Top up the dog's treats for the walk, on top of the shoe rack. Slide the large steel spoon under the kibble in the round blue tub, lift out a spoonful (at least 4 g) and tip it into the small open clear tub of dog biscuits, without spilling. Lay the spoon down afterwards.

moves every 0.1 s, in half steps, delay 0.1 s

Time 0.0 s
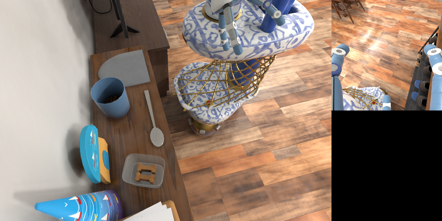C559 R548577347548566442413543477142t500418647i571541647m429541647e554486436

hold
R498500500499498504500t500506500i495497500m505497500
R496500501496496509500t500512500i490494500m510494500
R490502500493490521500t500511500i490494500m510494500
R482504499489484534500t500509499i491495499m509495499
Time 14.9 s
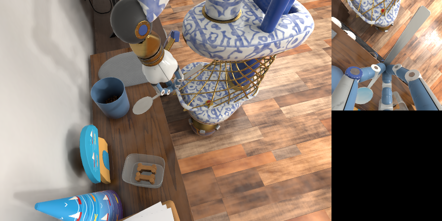C559 R499607335531594515540501408000t500489645i504504646m494504646e533513375

R483476479504534483500
R479478478504534483500
R476480480502534482500
R474480481501532480500
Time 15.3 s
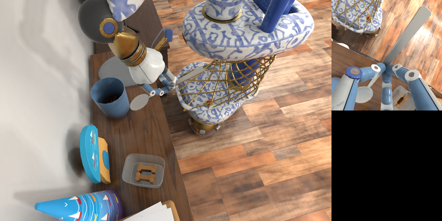C559 R495601330546589508516501401000t500489645i504504646m494503646e524519374

R469482484501532480500
R467484485501534480500
R464482489499534479500
R461482490497532481500
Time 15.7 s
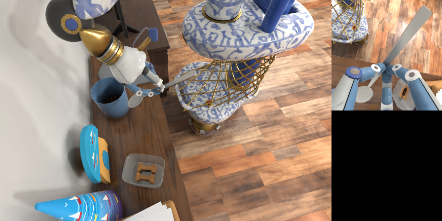C559 R488597326559580496491502400000t500488645i504504646m494504646e514525375

R459484492495532480500
R458484496495534480500
R457484499493534480500e462518519
R456484503491532479500
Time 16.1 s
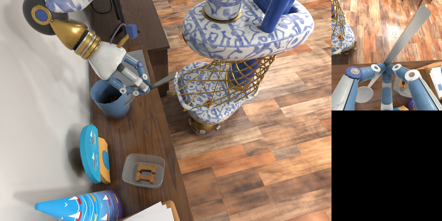C559 R479593324567570478468502405000t500488645i504504646m494504646e504530378

R453486505491532479500
R452486509490532481500
R451488513488532481500
R452490517488532483500
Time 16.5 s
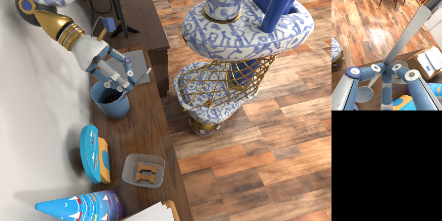C559 R468589326569556454444502417000t500488645i504504646m494504646e496532385

R451492521486532482500
R455492524484530482500
R454494528484530483500
R455496530484530483500
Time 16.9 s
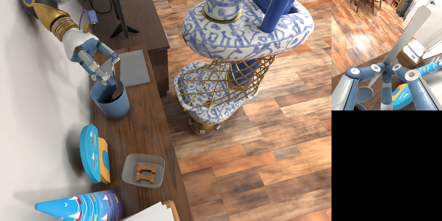C559 R459588329564543436429502430000t500488645i504504646m494504646e490532392

R456498534482530483500
R462500536479526484500e481504528
R466500537481522487500
R474502529484516490500
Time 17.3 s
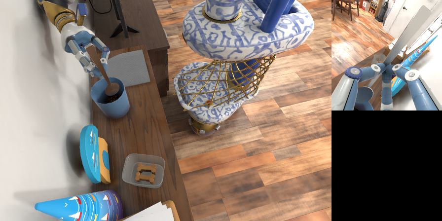C559 R450587336554525420417502445000t500488645i504504646m494504646e486533399

R484504521487508493500
R493502511493502496500
hold
R500498502
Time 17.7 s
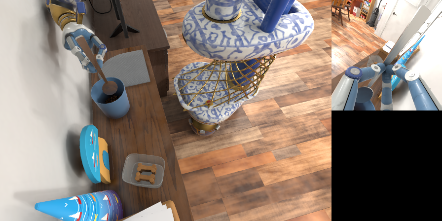C559 R447587339552518416415502448000t500488645i504504646m494504646e484535402

hold
hold
R500506498501502504500
R500516498502502509500
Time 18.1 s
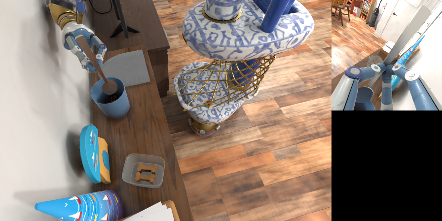C559 R447588339551519416415501448000t500488645i504504646m494504646e484535402

R501530496503502511500
R501546496503504511500
R502560499502502507500
R502568500
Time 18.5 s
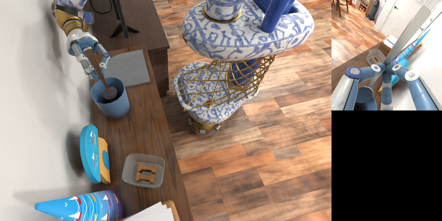C559 R447598338548524416414496450000t500488645i504504646m494504646e483537400

R500574500e485546492
R500570502e486548490
R501552502
R502532500
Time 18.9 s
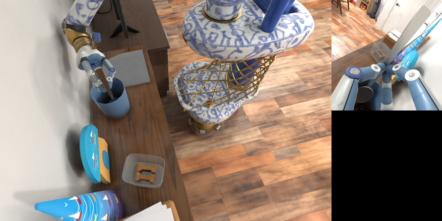C559 R447612339548524416414496449000t500488645i504504646m494504646e480547399

R500514500
R500504500
hold
hold
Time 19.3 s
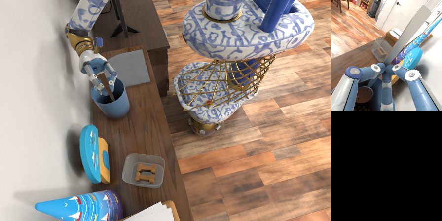C559 R447614339548524416414496449000t500488645i504504646m494504646e480548399

R500498500
hold
R500502500500500502500
R498506500
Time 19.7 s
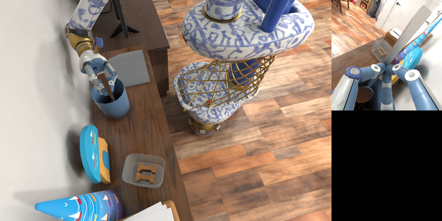C559 R447614338548525416414495449000t500488645i504504646m494504646e480548399

R500508500
R500508500
R500508500
R500510500
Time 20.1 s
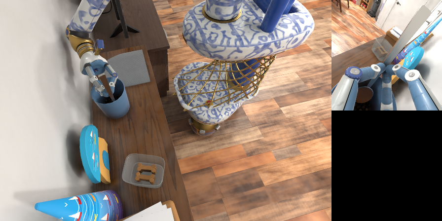C559 R447616338548525416414495449000t500488645i504504646m494504646e479550399

R500508500
R500508500
R500508500
R500510502
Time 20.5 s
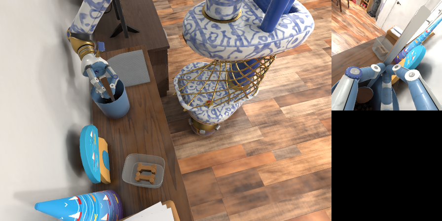C559 R447618338548524416414495449000t500488645i504504646m494504646e479551399

R500500500
R500496500
hold
hold
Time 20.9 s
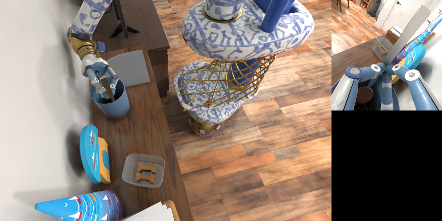C559 R447618338548525416414495449000t500488645i504504646m494504646e479551399

hold
hold
hold
hold
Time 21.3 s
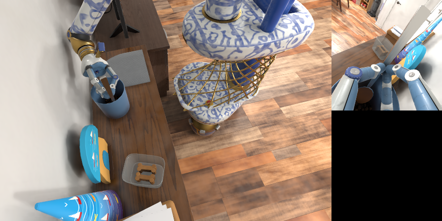C559 R447618338548525416414495449000t500488645i504504646m494504646e479551399

hold
hold
hold
hold
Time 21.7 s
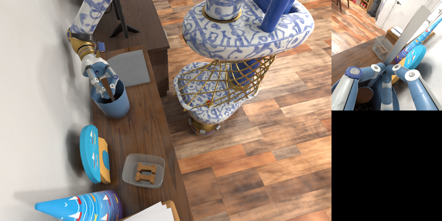C559 R447618338548525416414495449000t500488645i504504646m494504646e479551399

hold
hold
hold
hold
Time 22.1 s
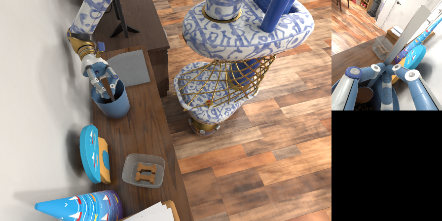C559 R447618338548525416414495449000t500488645i504504646m494504646e479551399

hold
hold
hold
hold
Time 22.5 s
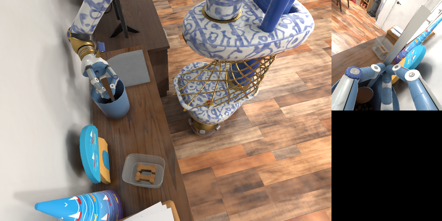C559 R447618338548525416414495449000t500488645i504504646m494504646e479551399

hold
hold
hold
hold
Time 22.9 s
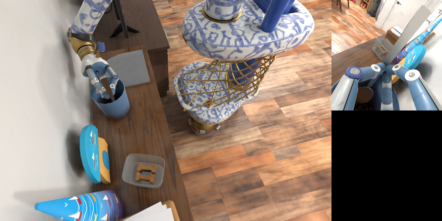C559 R447618338548525416414495449000t500488645i504504646m494504646e479551399

hold
hold
hold
hold
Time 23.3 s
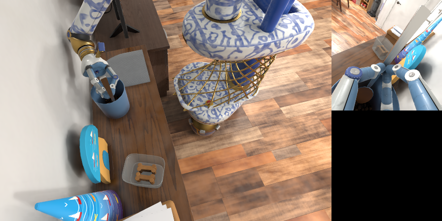C559 R447618338548525416414495449000t500488645i504504646m494504646e479551399

hold
hold
hold
hold
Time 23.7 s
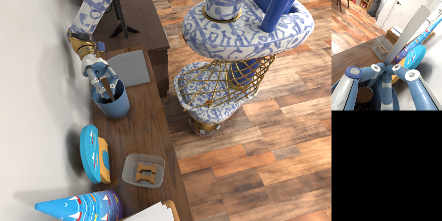C559 R447618338548525416414495449000t500488645i504504646m494504646e479551399

hold
hold
hold
hold
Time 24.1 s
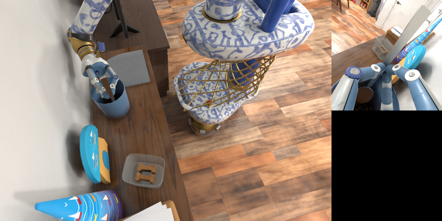C559 R447618338548525416414495449000t500488645i504504646m494504646e479551399

hold
hold
hold
hold
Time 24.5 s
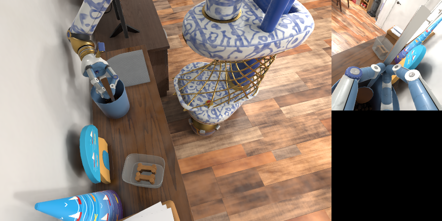C559 R447618338548525416414495449000t500488645i504504646m494504646e479551399

hold
hold
hold
hold
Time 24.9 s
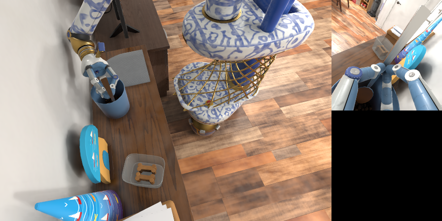C559 R447618338548525416414495449000t500488645i504504646m494504646e479551399

hold
hold
hold
hold
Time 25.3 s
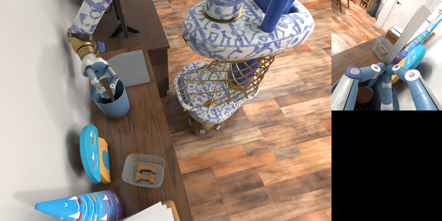C559 R447618338548525416414495449000t500488645i504504646m494504646e479551399

hold
hold
hold
hold
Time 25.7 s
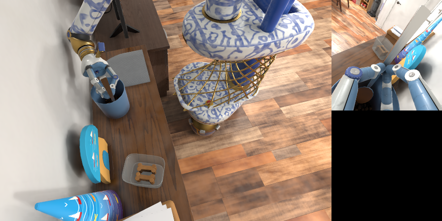C559 R447618338548525416414495449000t500488645i504504646m494504646e479551399

hold
hold
hold
hold
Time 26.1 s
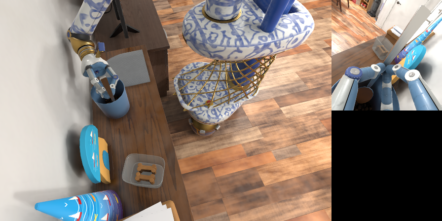C559 R447618338548525416414495449000t500488645i504504646m494504646e479551399

hold
hold
hold
hold
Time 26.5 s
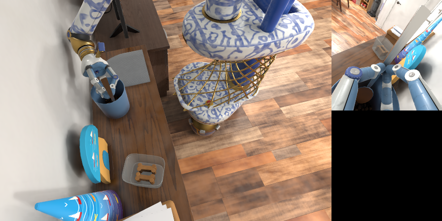C559 R447618338548525416414495449000t500488645i504504646m494504646e479551399

hold
hold
hold
hold
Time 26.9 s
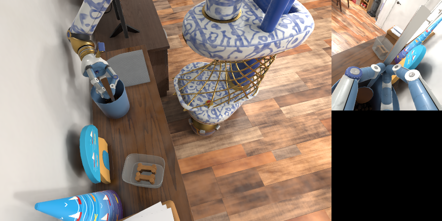C559 R447618338548525416414495449000t500488645i504504646m494504646e479551399

hold
hold
hold
hold
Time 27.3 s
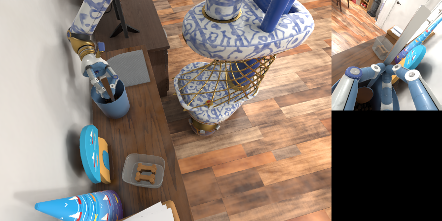C559 R447618338548525416414495449000t500488645i504504646m494504646e479551399

hold
hold
hold
hold
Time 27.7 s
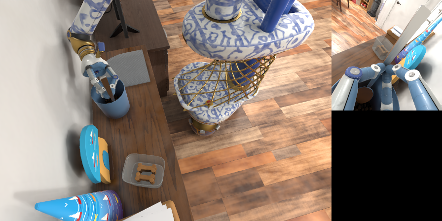C559 R447618338548525416414495449000t500488645i504504646m494504646e479551399

hold
hold
hold
hold
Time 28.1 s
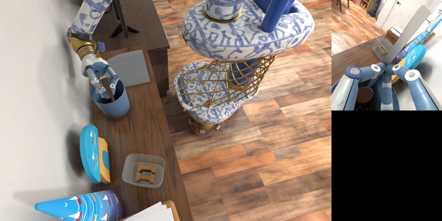C559 R447618338548525416414495449000t500488645i504504646m494504646e479551399

hold
hold
hold
hold
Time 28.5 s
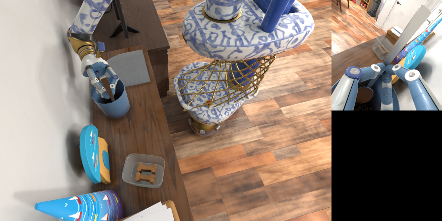C559 R447618338548525416414495449000t500488645i504504646m494504646e479551399

hold
hold
hold
hold
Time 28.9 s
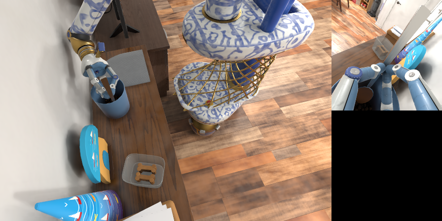C559 R447618338548525416414495449000t500488645i504504646m494504646e479551399

hold
hold
hold
hold
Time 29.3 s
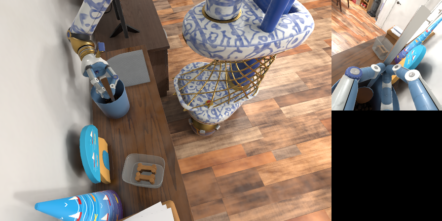C559 R447618338548525416414495449000t500488645i504504646m494504646e479551399

hold
hold
hold
hold
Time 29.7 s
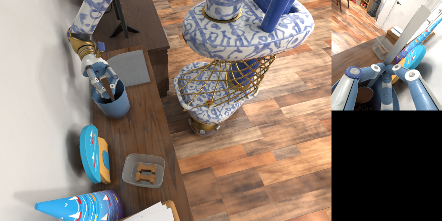C559 R447618338548525416414495449000t500488645i504504646m494504646e479551399

hold
hold
hold
hold
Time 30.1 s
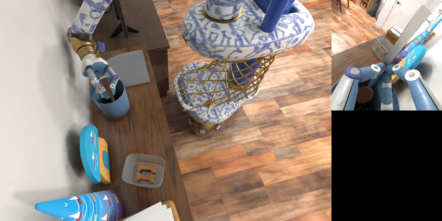C559 R447618338548525416414495449000t500488645i504504646m494504646e479551399

hold
hold
hold
hold
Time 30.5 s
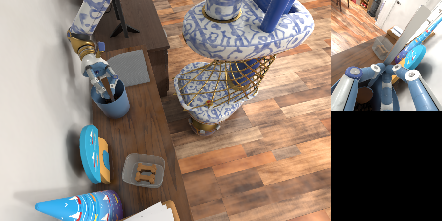C559 R447618338548525416414495449000t500488645i504504646m494504646e479551399

hold
hold
hold
R500498500504502501500
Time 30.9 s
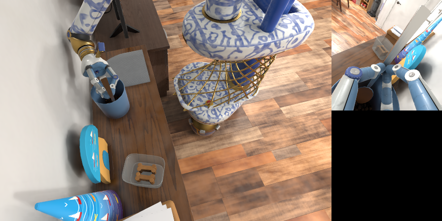C559 R447618338548525416414495449000t500488645i504504646m494504646e479551399

R502498500508502502500
R502498499509504504500
R500500498511504507500
R500500498513504507500
